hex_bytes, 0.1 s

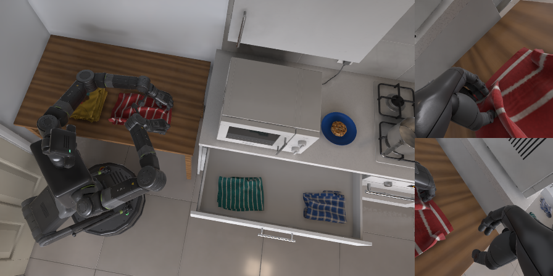R -182 1509 585, 0 100 0, 95 0 31, 35, tips 16 22 125, 24 72 125, 6 72 126, -10 40 66, -22 39 59. L -178 1645 780, 2 100 0, -96 2 28, 29, tips 15 -24 124, 21 -69 125, 4 -68 125, -13 -68 122, -28 -71 109. Base. Camera 2441, 5 94 34, 100 -5 0

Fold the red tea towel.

800800800800800800A1B8008008008008008008008008008008008008008008008098137FF800800800C438017E980180082280180082B800800829800800822800800800800
